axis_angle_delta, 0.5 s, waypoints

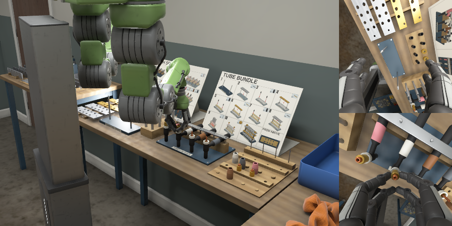R 399 162 955, 0 0 -100, 71 -70 0, 13, tips 18 -15 146, 18 14 147, -18 7 144, -18 -7 144. L 301 588 1069, 0 0 -100, 100 -9 0, 126, tips 18 74 147, 18 -74 147, -18 -74 147, -18 74 147. Base. Camera -263 -995 1529, 44 82 -35, 88 -48 0

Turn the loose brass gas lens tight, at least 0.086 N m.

right position: -0.4 2.0 0.0; rotation: 0.00 0.00 -1.00 69.5; gripper: 0.0; thumb: 0.0 1.0 -0.4; index: 0.0 -1.6 -0.7; middle: 0.0 -0.8 -0.4; ring: 0.0 0.8 -0.4
left position: 0.0 0.0 0.0
base: 0.0 0.0 0.0
